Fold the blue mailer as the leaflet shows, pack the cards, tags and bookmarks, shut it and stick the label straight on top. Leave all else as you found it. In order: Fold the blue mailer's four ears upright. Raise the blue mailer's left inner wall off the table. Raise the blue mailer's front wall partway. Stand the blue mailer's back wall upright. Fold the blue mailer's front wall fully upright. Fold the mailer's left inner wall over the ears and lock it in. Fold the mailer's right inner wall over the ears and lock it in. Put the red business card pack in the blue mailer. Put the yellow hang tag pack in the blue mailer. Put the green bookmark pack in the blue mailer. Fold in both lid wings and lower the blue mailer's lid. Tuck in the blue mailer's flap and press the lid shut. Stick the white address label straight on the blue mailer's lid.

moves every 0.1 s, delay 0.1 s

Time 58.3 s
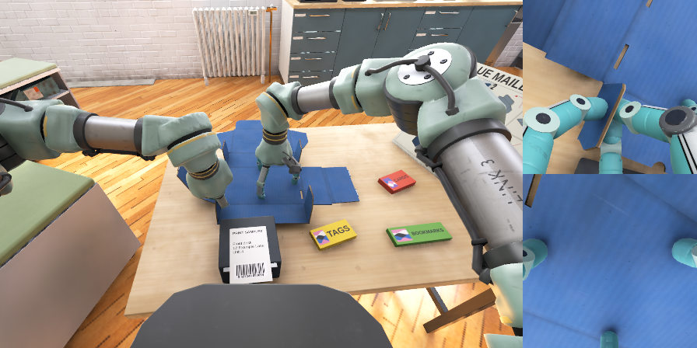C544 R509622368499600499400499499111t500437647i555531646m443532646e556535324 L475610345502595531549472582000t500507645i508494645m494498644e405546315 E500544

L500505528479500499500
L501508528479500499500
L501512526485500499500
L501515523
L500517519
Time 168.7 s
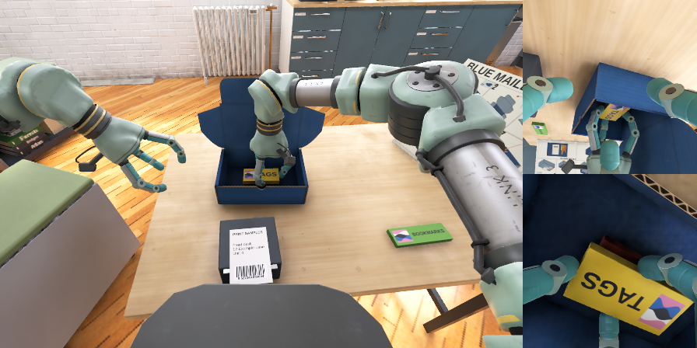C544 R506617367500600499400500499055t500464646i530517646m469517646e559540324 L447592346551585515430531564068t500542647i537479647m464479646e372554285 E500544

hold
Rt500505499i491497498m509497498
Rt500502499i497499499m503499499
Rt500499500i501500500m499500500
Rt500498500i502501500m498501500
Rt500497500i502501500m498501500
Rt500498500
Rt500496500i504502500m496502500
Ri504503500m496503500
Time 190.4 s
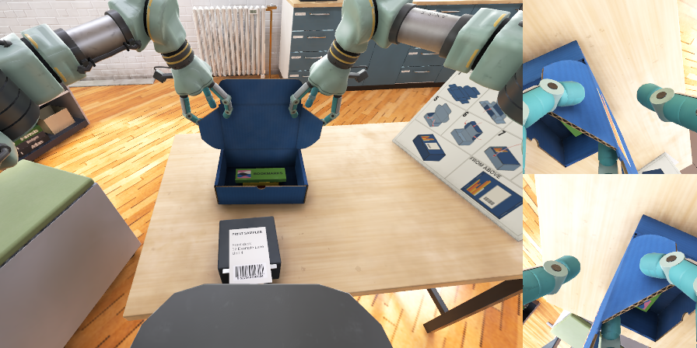C544 R531579386473593524477518404056t500465646i532517647m469519647e588528315 L470578386526593524476482595046t500531645i527487645m473482645e412535316 E500544

R499501493499518503500t500512497i481491494m517489494 L502500493499483498500t500504502i505495503m495500502
R498501494498517504500t500511497m514491495 L502500494498483496500t500507503i510491505
R498500494497516505500t500496502i504505502m494502502 L502500494497484495500i511490505m488495505
R498500494496516505500t500494503i510509505m490504505 L502501494496484495500i502496502m496499502
R497500494496516505500i511510505m489505505 L503500494496484495500t500496499i493502498m505504499
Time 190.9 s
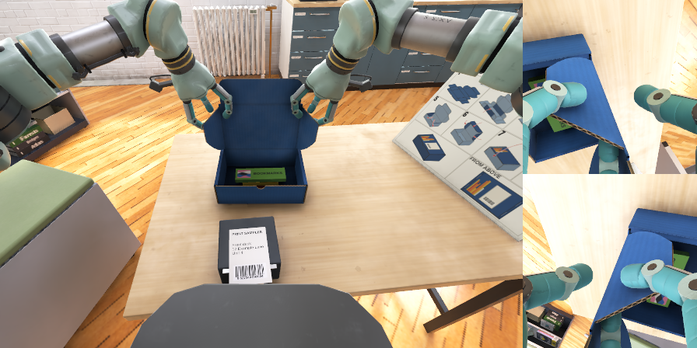C544 R531579384475593528453514413033t500473645i521510644m480513644e591527313 L470579384525593528452486587047t500531646i528485647m473483647e409536315 E500544

R497500494496516506500i503505502m495501502 L503500494496484495500t500492497i486506495m512509495
R497500494497515507500t500503499i494499498m504496498 L503500494497485493500t500487496i481509492m517511493
R497501495497515508500t500507498i488495496m510493496 L504500495498485492500i485506495m512508495
R497500495498515508500t500511496i483492493m515490493 L504500495498485491500t500492498i488505496m509506496
R496500495498514508500t500510497i485494495m512492495 L504500495498485492500t500499500i496499499m503502499
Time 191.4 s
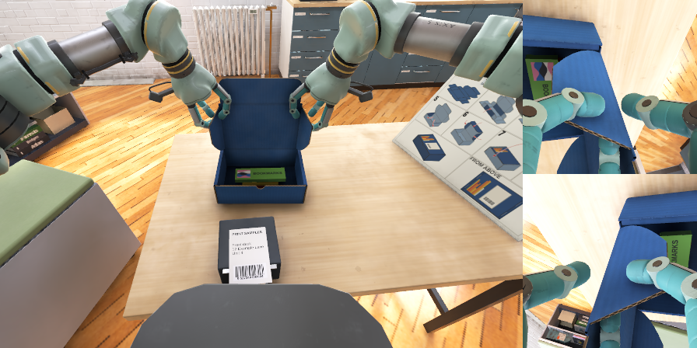C544 R529580382473592529432503427026t500477644i519508644m483510643e594529313 L472580382527591530431497573014t500517642i513497641m488493642e407539314 E500544

R496500496499514509500t500509497i486495494m511493495 L503500496498486492500t500507505i510491506m490495506
R496500496499513509500t500504499i492499498m506497498 L503500496498487492500t500505504i508491506
R498500496497506507500t500503499i493500498m507496497 L503501496497495493500t500503502i501495503m498499502
R498500496496497504500t500500501i496503500m503498499 L503501496496503496500t500494498i491501498m509505496
R498500496495490502500t500501500i494503499m505497498 L503500496495510497500t500489496i485504494m515509493
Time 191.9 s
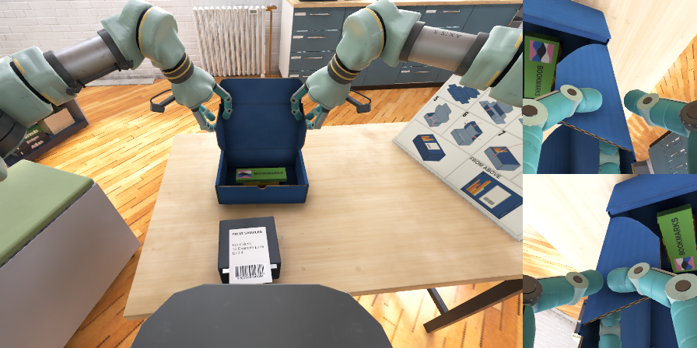C544 R528580381468589531423494437009t500485642i511500640m489506642e597531312 L473580381532589531422506562024t500522646i517495645m483490646e405542314 E500544

R498500496494487502500t500499501i497504500m503498499 L502500496495513498500
R498500496494486502500t500501499i495503499m505497497 L502499496495514498500t500493497i486502494m510506494
R498500496494486502500t500499500i498505500m502499498 L501499496495514498500t500499499i491498497m506504496
R497500495494486502500t500501499i496504499m504498497 L502499496494514498500t500498499i490499496m508504495
R497500495495487502500t500499500i498505500m501499499 L502499496494513498500t500501500i493497498m506503497
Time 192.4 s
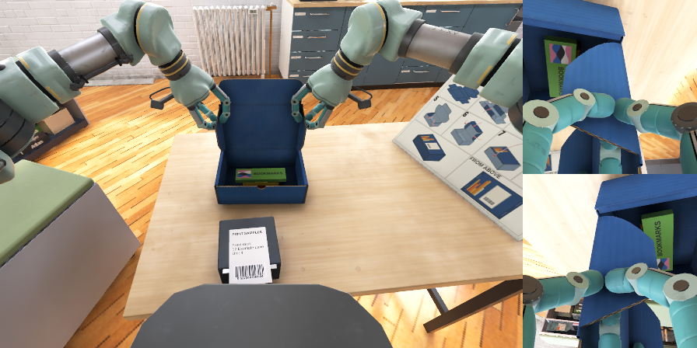C544 R527581379460590515437485424008t500485642i510499640m490506641e594533314 L473581379540591516437515576005t500511642i510502641m491495642e407542315 E500544

R497500496496492501500t500501500i496504500m503498499 L503499497496507499500t500498499i491498497m508504496
R497499497498498500500t500499501i498505501m501499500 L503499497498501500500t500497499i489499496m509505495
R496499498499503499500t500501500i495504500m503498499 L504499497500497501500t500495498i487500495m511506494
R496499498500505499500t500502499i494503499m505497497 L504499498500495501500t500494498
R496499498500505499500 L505499498500495501500i487500495
